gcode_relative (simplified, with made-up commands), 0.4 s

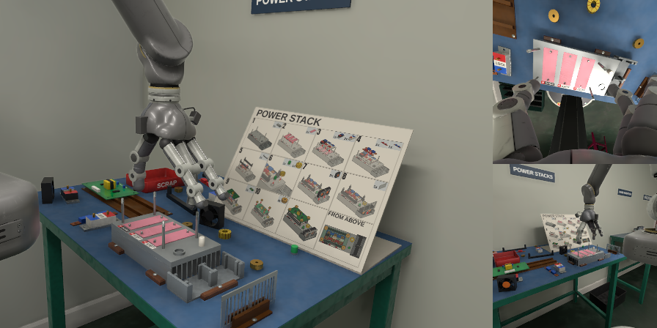R 438 -44 145, 1 0 -100, -7 -100 0, 129, tips 0 -78 176, 30 125 157, 0 74 178, -30 124 157. Base. Camera -134 -564 391, 84 49 -24, 51 -86 6

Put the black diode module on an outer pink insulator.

G91 G1 X17.5 Y82.8 Z0.0 A-0.5 B0.5 C30.1 S100.1
M100 (thumb) 0.0 7.8 0.3
M100 (middle) 0.0 -15.7 0.9
